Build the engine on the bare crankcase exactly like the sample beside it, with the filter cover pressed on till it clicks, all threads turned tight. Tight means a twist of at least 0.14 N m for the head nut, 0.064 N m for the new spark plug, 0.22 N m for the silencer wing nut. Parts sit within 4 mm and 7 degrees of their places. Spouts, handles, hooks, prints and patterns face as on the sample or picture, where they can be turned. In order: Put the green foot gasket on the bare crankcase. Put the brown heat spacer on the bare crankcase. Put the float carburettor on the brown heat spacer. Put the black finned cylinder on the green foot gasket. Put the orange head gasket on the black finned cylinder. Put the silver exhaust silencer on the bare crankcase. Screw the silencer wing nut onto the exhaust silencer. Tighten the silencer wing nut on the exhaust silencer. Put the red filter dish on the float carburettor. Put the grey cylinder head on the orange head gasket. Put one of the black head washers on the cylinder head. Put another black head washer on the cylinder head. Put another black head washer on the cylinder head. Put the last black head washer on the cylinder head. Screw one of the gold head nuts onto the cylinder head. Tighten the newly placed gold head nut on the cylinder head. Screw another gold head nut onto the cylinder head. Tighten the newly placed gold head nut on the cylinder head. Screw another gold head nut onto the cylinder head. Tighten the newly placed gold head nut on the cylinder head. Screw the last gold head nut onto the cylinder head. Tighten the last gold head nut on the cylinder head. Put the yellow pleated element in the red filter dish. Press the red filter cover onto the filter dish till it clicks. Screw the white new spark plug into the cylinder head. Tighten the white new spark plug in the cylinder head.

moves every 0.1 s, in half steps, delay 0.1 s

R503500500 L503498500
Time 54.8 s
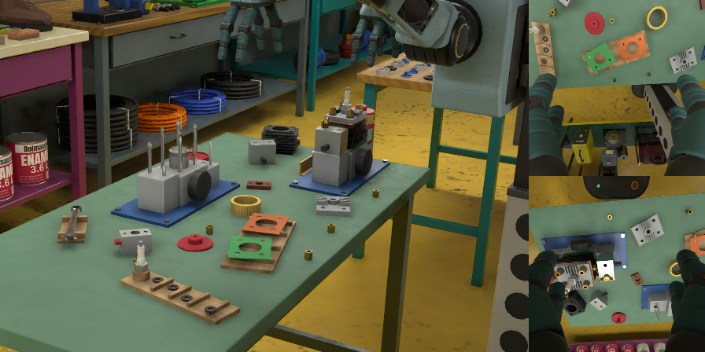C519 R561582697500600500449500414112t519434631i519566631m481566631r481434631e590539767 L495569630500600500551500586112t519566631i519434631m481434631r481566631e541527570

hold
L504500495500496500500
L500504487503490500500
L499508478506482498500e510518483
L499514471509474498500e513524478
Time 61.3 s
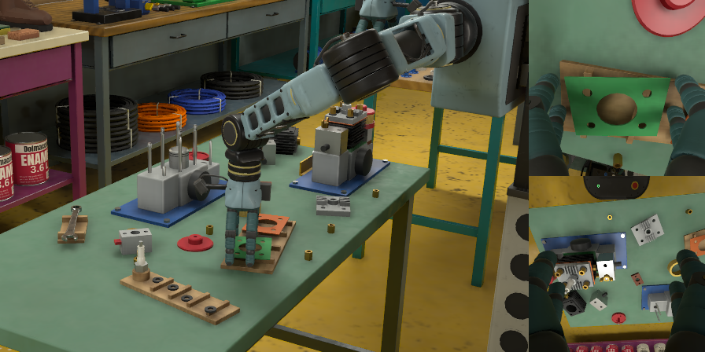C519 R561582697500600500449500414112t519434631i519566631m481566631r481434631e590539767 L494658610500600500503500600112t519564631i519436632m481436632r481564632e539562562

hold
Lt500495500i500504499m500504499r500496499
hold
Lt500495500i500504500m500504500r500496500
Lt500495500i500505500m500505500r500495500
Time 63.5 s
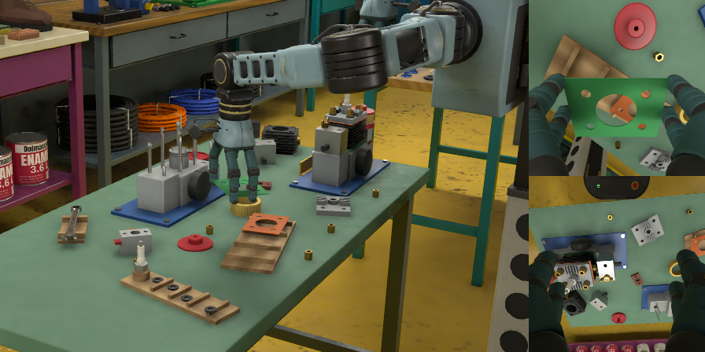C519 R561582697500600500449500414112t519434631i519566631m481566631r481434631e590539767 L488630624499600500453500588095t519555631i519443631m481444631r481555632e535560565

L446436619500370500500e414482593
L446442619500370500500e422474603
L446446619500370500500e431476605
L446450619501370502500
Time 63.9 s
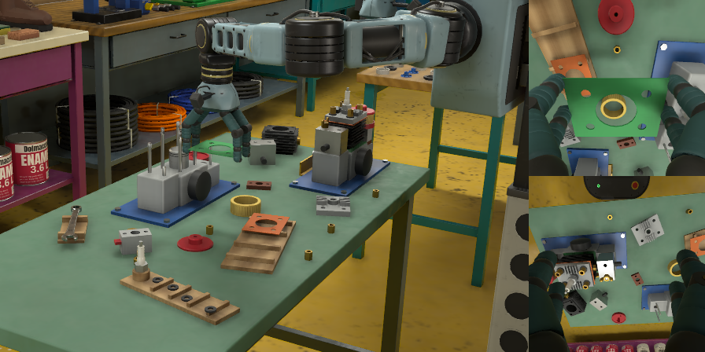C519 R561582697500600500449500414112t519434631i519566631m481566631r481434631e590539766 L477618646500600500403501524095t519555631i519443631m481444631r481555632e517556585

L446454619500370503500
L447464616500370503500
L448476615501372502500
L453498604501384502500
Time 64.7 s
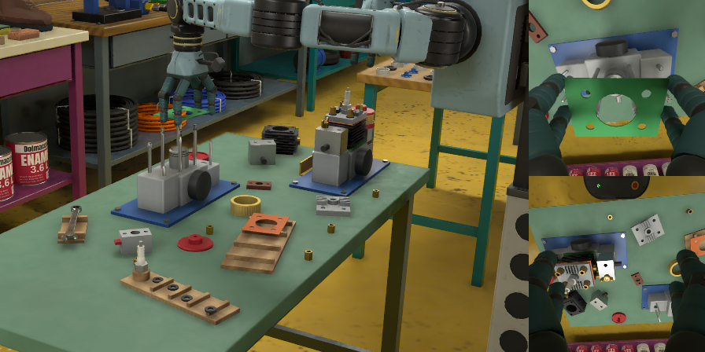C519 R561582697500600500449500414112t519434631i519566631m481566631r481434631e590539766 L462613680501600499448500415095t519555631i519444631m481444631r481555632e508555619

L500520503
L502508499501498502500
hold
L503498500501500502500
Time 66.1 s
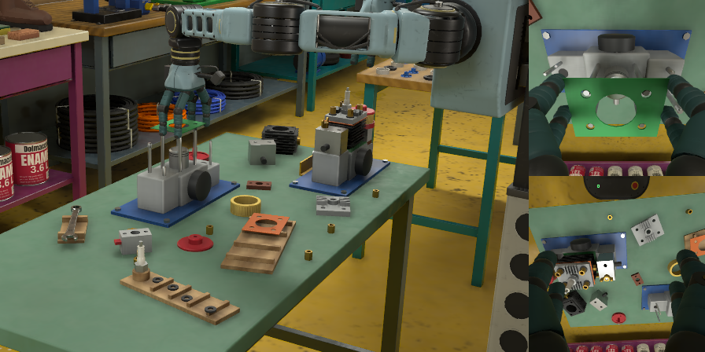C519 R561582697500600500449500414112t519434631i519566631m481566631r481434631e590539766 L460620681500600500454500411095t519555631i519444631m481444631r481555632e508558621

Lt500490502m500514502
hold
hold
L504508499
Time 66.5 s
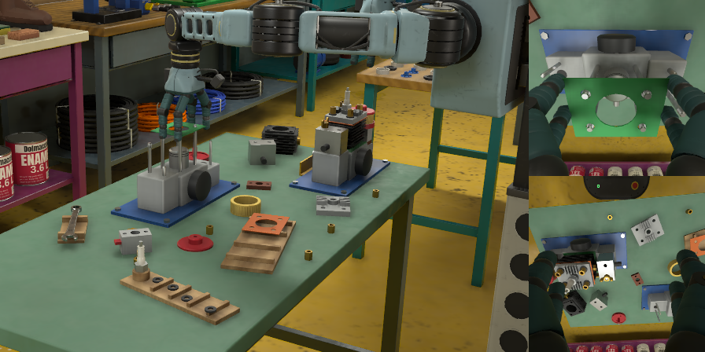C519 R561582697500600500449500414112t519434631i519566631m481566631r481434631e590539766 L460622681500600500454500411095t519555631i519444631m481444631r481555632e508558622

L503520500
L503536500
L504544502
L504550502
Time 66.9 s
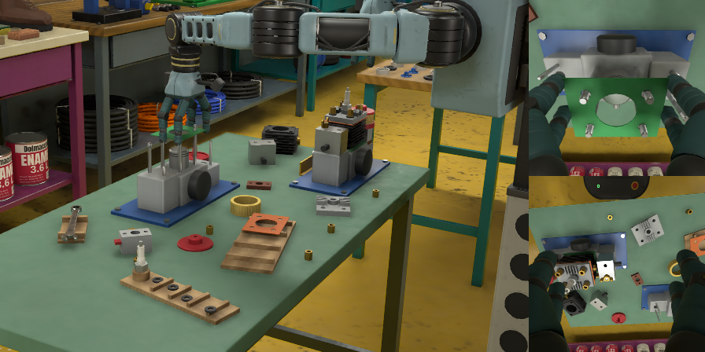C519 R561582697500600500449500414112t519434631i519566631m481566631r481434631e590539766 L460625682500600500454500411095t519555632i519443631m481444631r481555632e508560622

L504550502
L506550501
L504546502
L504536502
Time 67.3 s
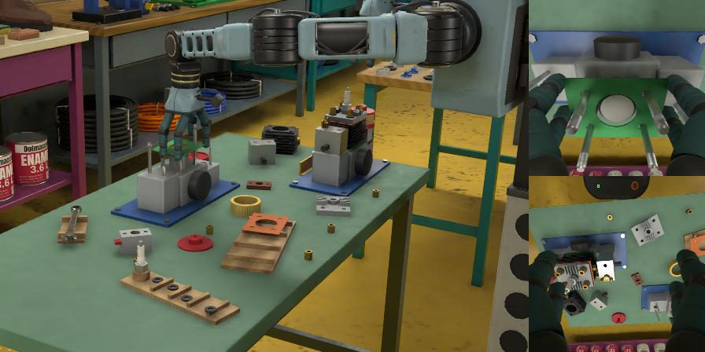C519 R561582697500600500449500414112t519434631i519566631m481566631r481434631e590539766 L460633682500600500454500411095t519555632i519444631m481444631r481555632e508564623

L504526502
L504514502
hold
hold
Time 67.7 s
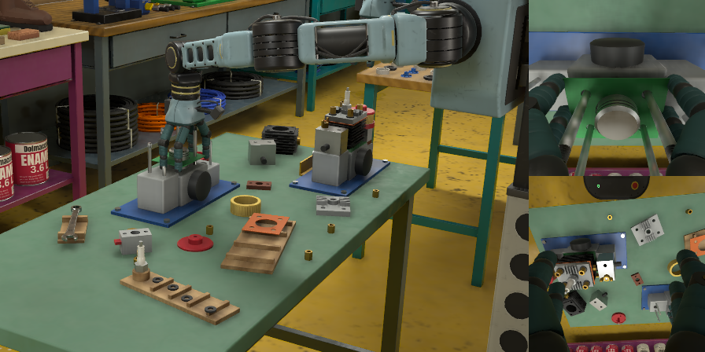C519 R561582697500600500449500414112t519434631i519566631m481566631r481434631e590539766 L461639682500600500455500411095t519555632i519444631m481444631r481555631e509566624

hold
Lt500492501i500511502m500510502r500489502
L504498502t500497501i500504501m500503501r500496501
Lt500501500i500499500m500499500r500501500
Lt500503500i500497500m500497500r500503500
Lt500504500i500496500m500496500r500504500
hold
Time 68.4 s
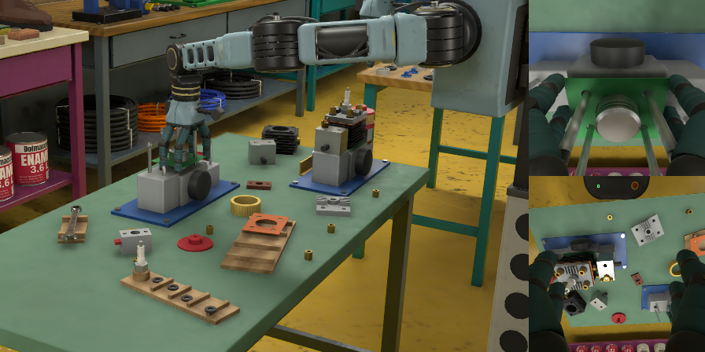C519 R561582697500600500449500414112t519434631i519566631m481566631r481434631e590539766 L461639682500600500454500411099t519557631i519442631m481442631r481558631e509566624

hold
Li500499500
hold
L503490500
L503478500
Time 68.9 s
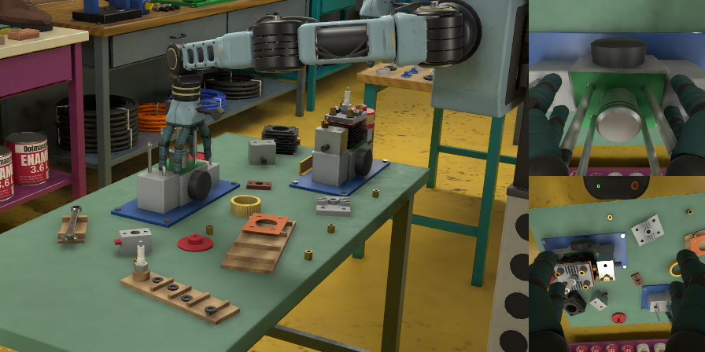C519 R561582697500600500449500414112t519434631i519566631m481566631r481434631e590539766 L461639682500600500454500411105t519560631i519439631m481439631r481561631e509566624

L503456500
L503434500
L503414498
L503402498t500501500
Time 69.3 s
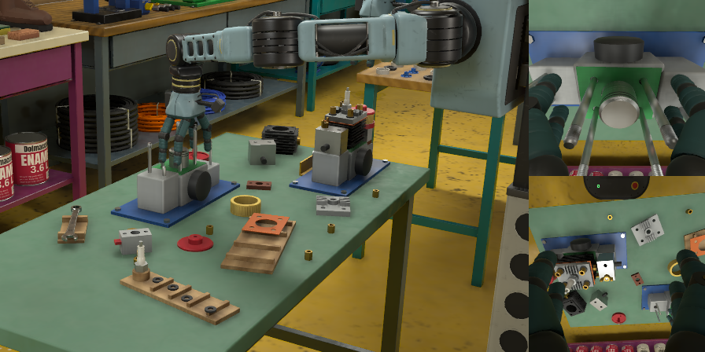C519 R561582697500600500449500414112t519434631i519566631m481566631r481434631e590539766 L461631682500600500454500411105t519560631i519439631m481439631r481561631e508562622

L504402499r500501500
L503410500
L503432500
L503452500
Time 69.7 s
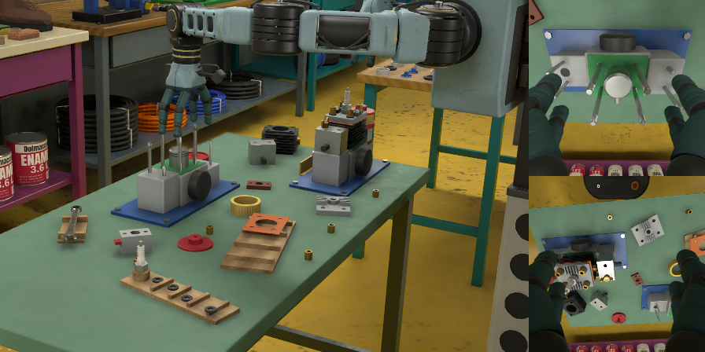C519 R561582697500600500449500414112t519434631i519566631m481566631r481434631e590539766 L461617682499600500454500411106t519561631i519439631m481439631r481561631e508557621

L503472500
hold
hold
hold
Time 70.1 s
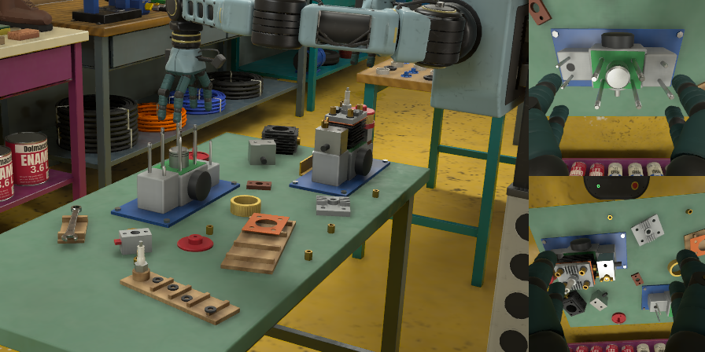C519 R561582697500600500449500414112t519434631i519566631m481566631r481434631e590539766 L461611682500600500454500411106t519561631i519439631m481439631r481562631e508555621

hold
B502503501
B508511503
B516522507
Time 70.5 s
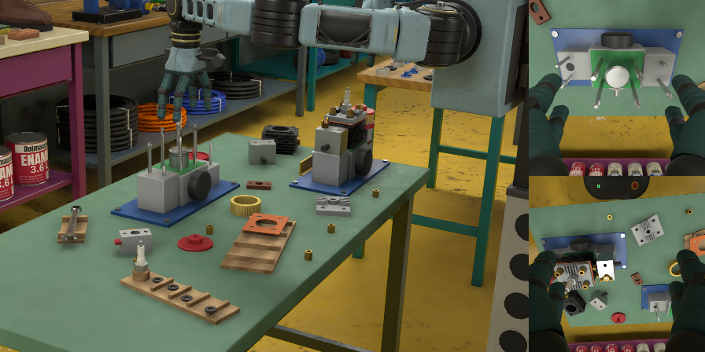C519 R560582697500600500449500414112t519434631i519566631m481566631r481434631e588539765 L460611681499600500455499411106t519561631i519439631m481439631r481562631e506555620

B523534510
B529543513
B533548515
B535550516
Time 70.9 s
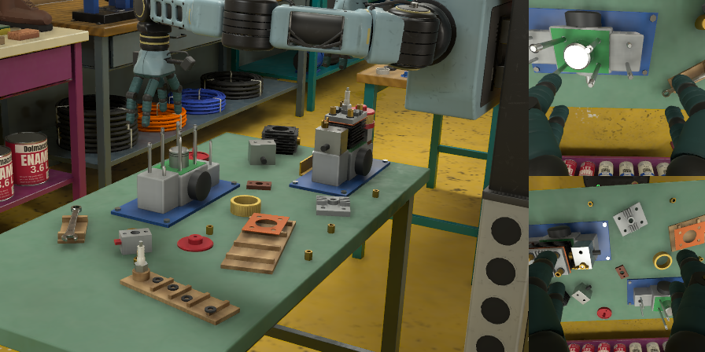C519 R542582687500600500452500412112t519434631i519566631m481566631r481434631e573539758 L442611668500600500457500410106t519561631i519439631m481439631r481562631e495555612

B534549515
B531544513
B525537511
B518527508
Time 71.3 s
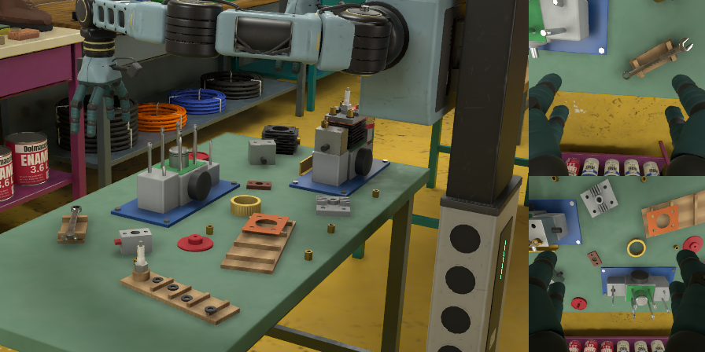C519 R516582672501600500456500410112t519434631i519566631m481566631r481434631e541539743 L418612648500600500462500408106t519561631i519439631m481439631r481562631e471555592

B511515505
hold
hold
R506498505
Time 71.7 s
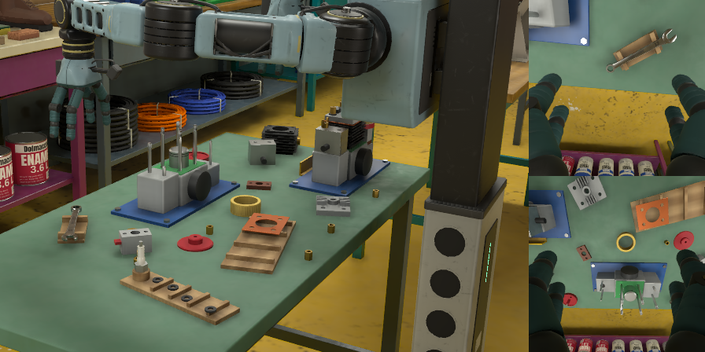C519 R513582669500600500457500410112t519434631i519566631m481566631r481434631e536539741 L414611645500600500462500407106t519561631i519439631m481439631r481562631e467554589

hold
hold
hold
hold
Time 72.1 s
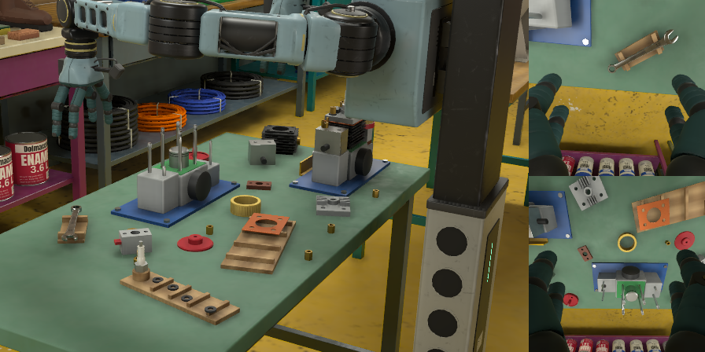C519 R512582669500600500457500410112t519434631i519566631m481566631r481434631e536539741 L414611645500600500462500407106t519561631i519439631m481439631r481562631e467555589

hold
R503508508500498500500t500504500i500496500m500496500r500504500
R500518513t500512500i500488500m500488500r500512500
R495532521500494500500
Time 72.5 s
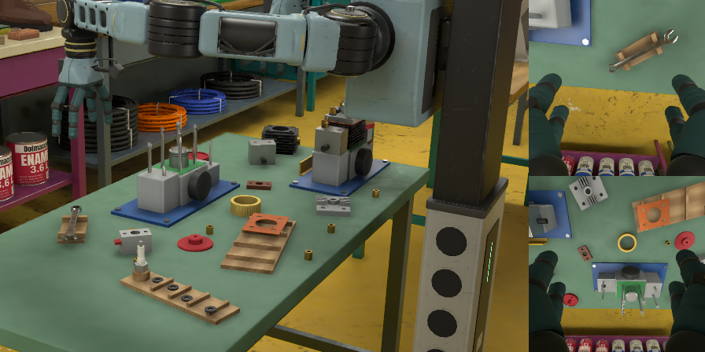C519 R512583670500600500457500410112t519436631i519564631m481564631r481436631e536539741 L414611645500600500462500407106t519561631i519439631m481439631r481562631e467555589

R493544528500492500500t500511500i500489500m500489500r500511500
R490560537500490500500t500511499i500490499m500490499r500510499
R490572544500488500500t500511500i500489500m500489500r500511500
R489584553500484503500t500511500i500489500m500489500r500511500
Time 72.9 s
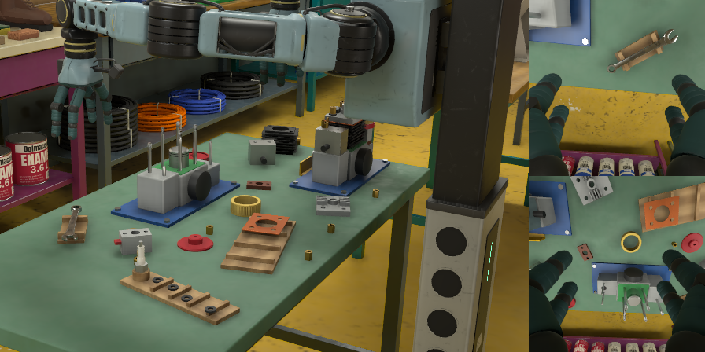C519 R511591675501600500461500408083t519451631i519550631m481550631r481450631e537543745 L414611645500600500462500407106t519561631i519439631m481439631r481562631e467555589

R486592558501484502500t500512500i500488500m500488500r500512500
R485598561501482502500t500512500i500489500m500489500r500511500
R484600562500482500500t500510500i500489500m500489500r500511500e536544535
R484600562500482500500t500505500i500495500m500495500r500505500e537544533 Le499504506
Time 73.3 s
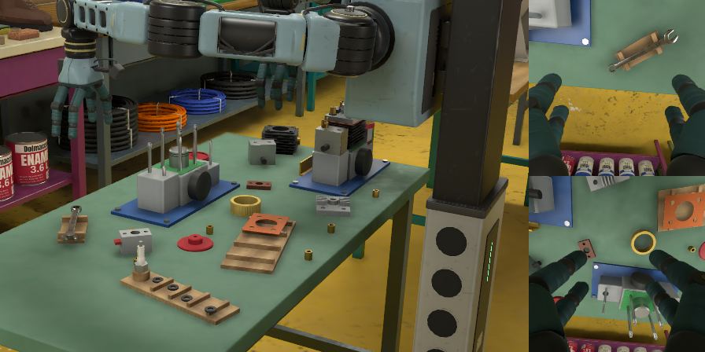C519 R508606684501600500470500405056t519465631i519538631m481538631r481462631e542552751 L414611645500600500462500407106t519561631i519439631m481439631r481562631e467555589

R484598562501482502500t500503500i500495500m500495500r500505500e536542528 Le499504506
R485598561501482502500t500503499i500496499m500496499r500504499e532542523
R485600561501482502500t500511498i500484497m500484497r500516497
R485602561501484502500t500504499i500494499m500494499r500506499
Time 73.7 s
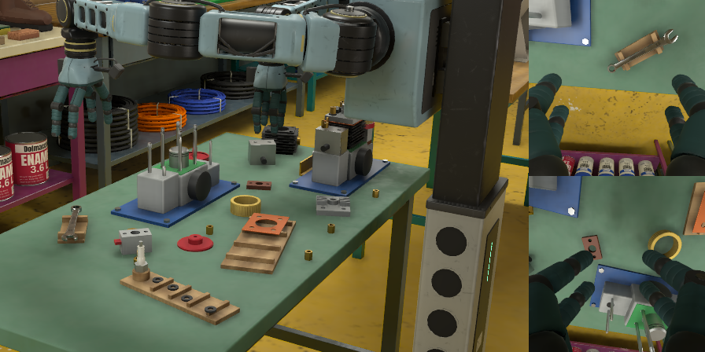C519 R505625696501600500482500402041t519472630i519530631m481530631r481470631e549561757 L414611645500600500462500407106t519561631i519439631m481439631r481562631e467555589

R484600559501484502500t500498500i500501500m500501500r500499500
R486596552501486502500t500494501i500506501m500506501r500494501
R488590544501488502500
R491580534500490503500
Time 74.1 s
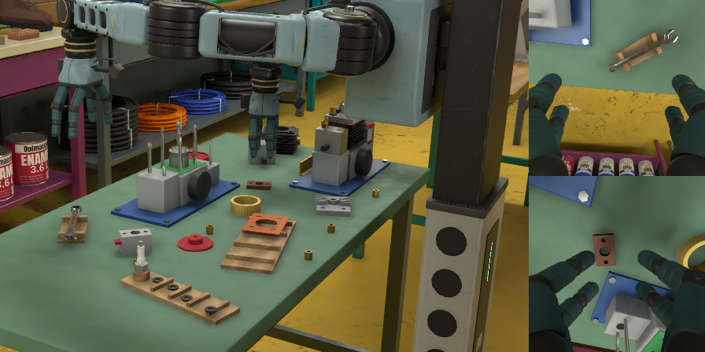C519 R502640704501600500490500401042t519471631i519529631m481529631r481471631e553567759 L414611645500600500462500407106t519561631i519439631m481439631r481562631e467555589

R493568525
R497554517501496502500
R500538510
R501522504
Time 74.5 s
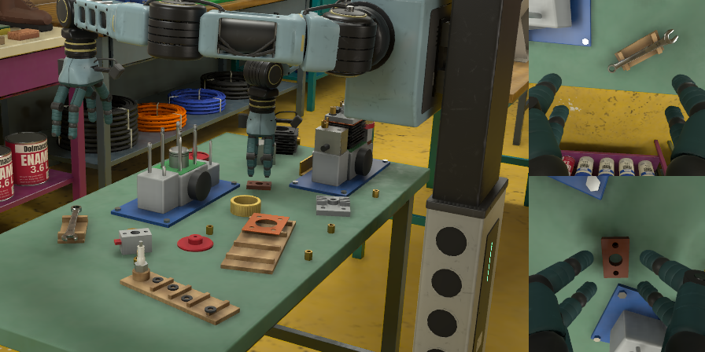C519 R501652708500600500493500400044t519470631i519530631m481530631r481470631e554572758 L414611645500600500462500407106t519561631i519439631m481439631r481562631e467555589

hold
hold
hold
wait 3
R502498499
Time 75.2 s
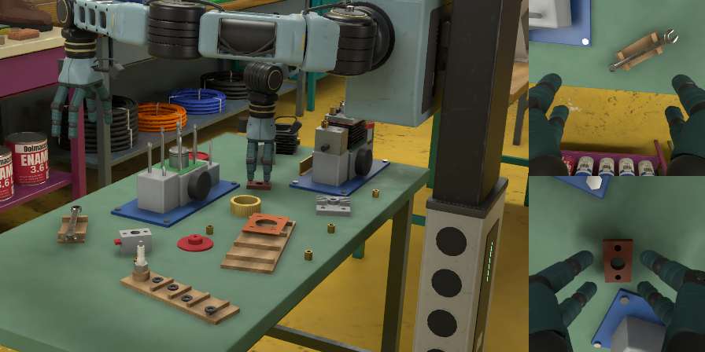C519 R501654709500600500494500400044t519470631i519530631m481530631r481470631e554573758 L414611645500600500462500407106t519561631i519439631m481439631r481562631e467555589

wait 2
R502506499498498501500
R502514499
R502522499e494506495
R502528499e490504493
R502526499500500500500e492508493
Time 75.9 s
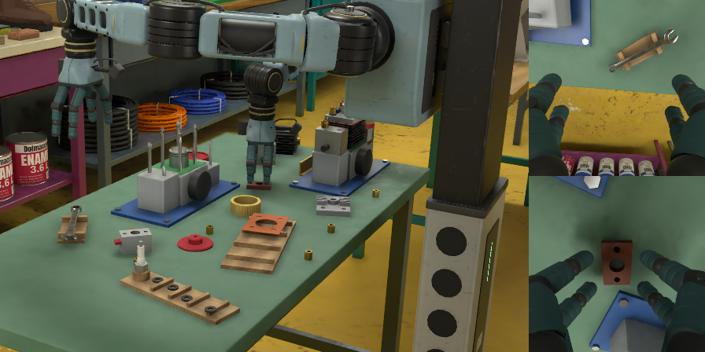C519 R501656708500600500494500400044t519470631i519530631m481530631r481470631e553574757 L414611645500600500462500407106t519561631i519439631m481439631r481562631e467555589

R502522499
hold
hold
R503502500
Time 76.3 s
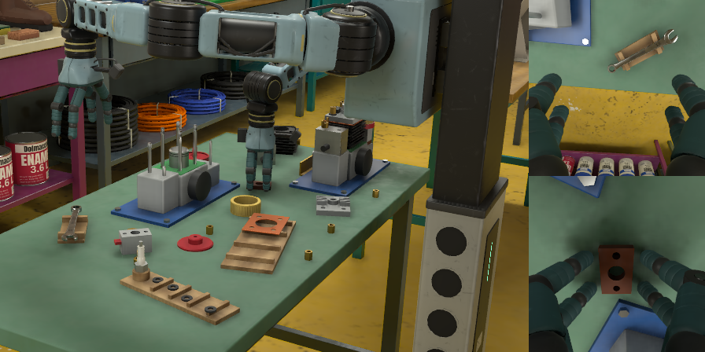C519 R501660708500600500494500400044t519470631i519530631m481530631r481470631e553575757 L414611645500600500462500407106t519561631i519439631m481439631r481562631e467555589

hold
hold
hold
Rt500510500i500490500m500490500r500510500 L505502496500506500500t500489500i500512500m500512500r500489500
R502498499t500503500i500495500m500495500r500505500 L510504493500514500500
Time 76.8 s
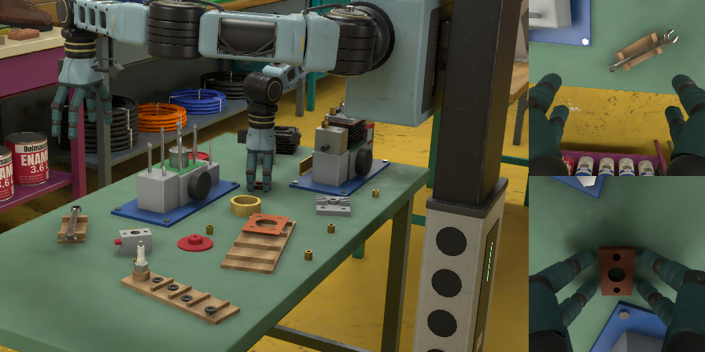C519 R501660708500600500494500400044t519470631i519530631m481530631r481470631e553575757 L414611645500600500462500407106t519561631i519439631m481439631r481562631e467555589

Rt500507499i500489498m500489498r500511498 L513510488500526500500t500489500i500511500m500511500r500489500
Rt500511497i500483495m500483495r500517495 L518512484500534500500t500490499i500511499m500511499r500490499
Rr500517495 L523518478500546500500t500489500i500511500m500511500r500489500
L528522474500556500500t500489500i500511500m500512500r500489500
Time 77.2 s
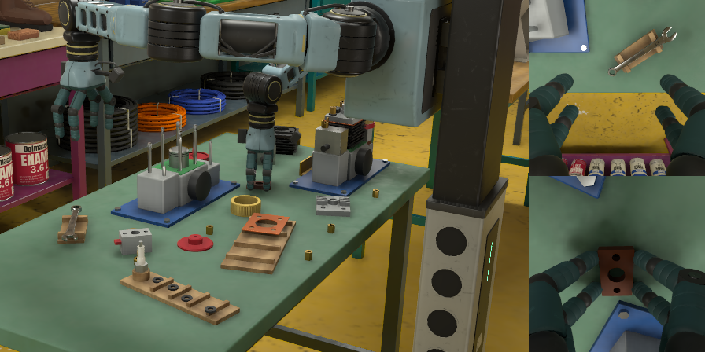C519 R501660708500600500494500400029t519477630i519522630m481522630r481477630e553575757 L416613643500600500449500414077t519546631i519453631m481453631r481548631e467556585

L533526468500568500500t500488500i500512500m500512500r500488500
L537530465500578500500t500489500i500512500m500512500r500488500
L539532461500584500500t500495500i500505500m500505500r500490500
R503498500 L540534460499586498500t500496500i500505500m500505500r500495500
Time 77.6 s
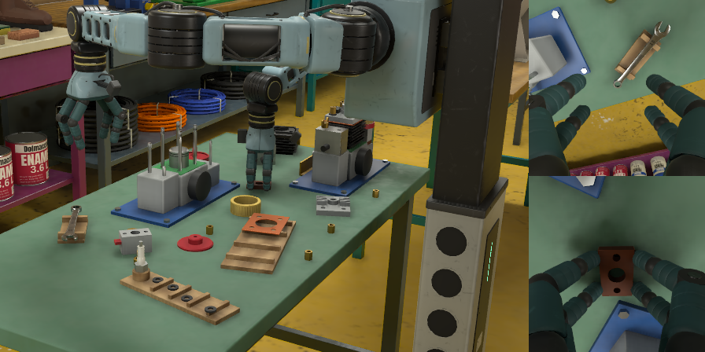C519 R501660708500600500494500400029t519477630i519522630m481522630r481477630e553575757 L421618638499600500419499441050t519533631i519466631m481466631r481535631e469558576

R503488500 L540534460499586498500
R501474502 L542534459499586498500t500494499i500509499m500508499r500494499e516504454
R498448501 L542534459499588498500t500497499i500503499m500503499r500496499
R494422499500502500500 L540534460500588500500t500501500i500501500m500501500r500499500
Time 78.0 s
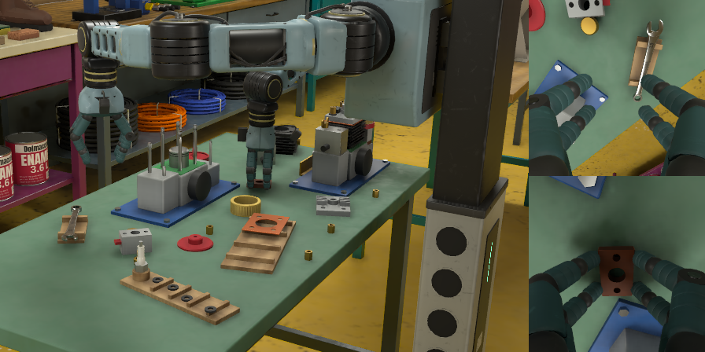C519 R501657708500600500494499400029t519477630i519522630m481522630r481477630e553573758 L427624631500600500401500487041t519529631i519471631m481471631r481530631e471559568

R483392497500506500500 L541534462500588500500t500502500m500498500
R469374495500512500500 L541534462500586500500
R448366494500520500500e469442488 L542536459499586498500i500499500
R428370491499526498500 L540536460499588498500
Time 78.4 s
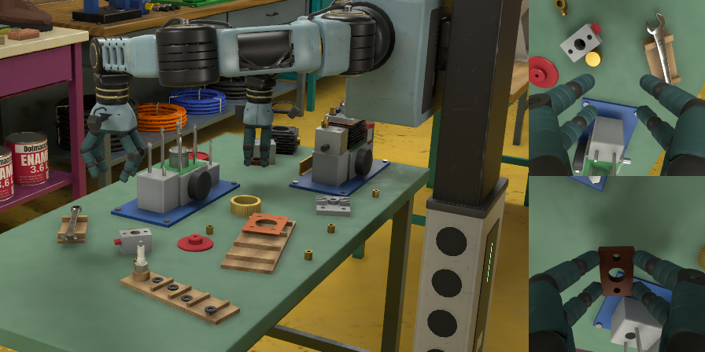C519 R498643708499600500491500400029t519477630i519522630m481522630r481477630e553568759 L433629626499600500405499531043t519530631i519471631m481471631r481530631e474560562

R406384487499534498500 L540540460499588498500
R392404485500538500500 L539540461500586500500
R391438486500538500500 L537546465500578500500
R402472488500534500500 L532548469500566500500
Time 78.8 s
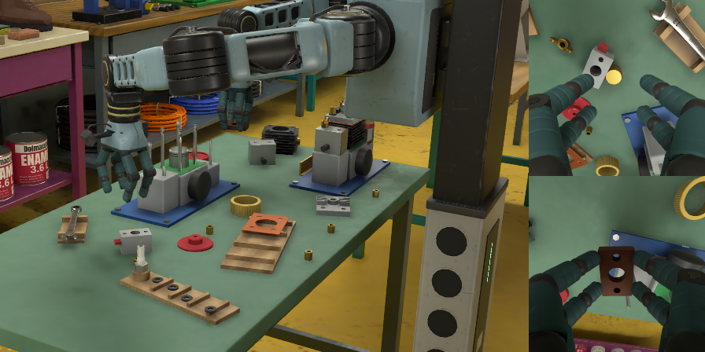C519 R481621706500600499471500404029t519477630i519522630m481522630r481477630e541559751 L440637618500600500437500578043t519530631i519470631m481470631r481530631e479563554

R427514492501528502500 L527546475500554500500
R452546496500518503500 L521540482500540500500
R476558498500510503500 L514534489500528500500
R493550500 L511526494
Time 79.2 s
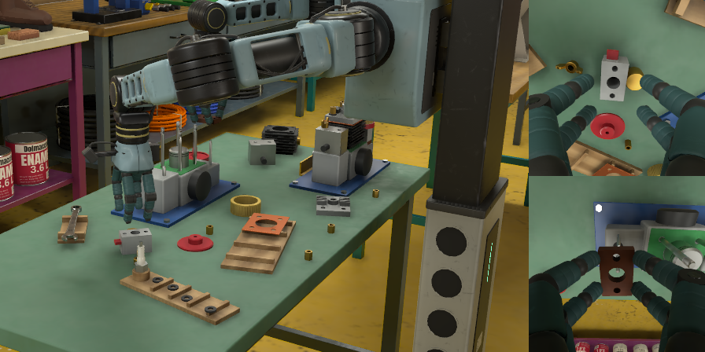C519 R469622705501600499458500409029t519477630i519522630m481522630r481477630e535561745 L443644614499600500461500592043t519530631i519470631m481470631r481530631e481564551

R500532503 L506516498500506500500
R503516500 L504506499500502500500
R503504500501500502500
hold
